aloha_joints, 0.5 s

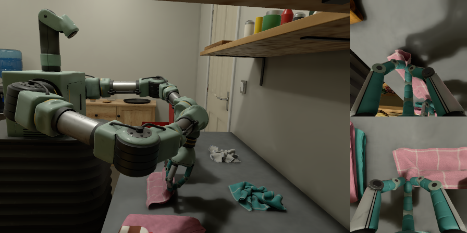R joints 77 35 -77 97 -134 129 137, 459 -173 58, -24 0 -97, 48 87 -12, 5, tips 0 -17 144, 11 5 145, -1 -2 144. L joints 94 9 -105 84 -101 97 43, 461 -6 58, -24 0 -97, 97 3 -24, 6, tips 0 -2 144, 14 -8 144, -14 -8 145. Torso joints 309. Base. Camera 386 -898 443, 10 98 -20, 100 -9 4
[1.642, 0.158, -1.826, 1.459, -1.757, 1.690, 0.752, 0.04, 0.000, -0.002, 0.144, 0.014, -0.008, 0.144, -0.014, -0.008, 0.145, 1.338, 0.604, -1.351, 1.698, -2.343, 2.244, 2.386, 0.03, 0.000, -0.017, 0.144, 0.011, 0.005, 0.145, -0.001, -0.002, 0.144, 0.309, 0.000, 0.000, 0.000]

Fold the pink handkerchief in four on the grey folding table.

[1.571, 0.005, -1.916, 0.961, -1.656, 1.858, 0.319, 0.00, 0.000, -0.013, 0.137, 0.000, 0.000, 0.135, 0.004, 0.002, 0.135, 1.370, 0.464, -1.462, 1.275, -2.278, 2.252, 2.114, 0.02, 0.000, -0.010, 0.141, -0.003, -0.002, 0.137, 0.012, -0.007, 0.135, 0.309, 0.000, 0.000, 0.000]
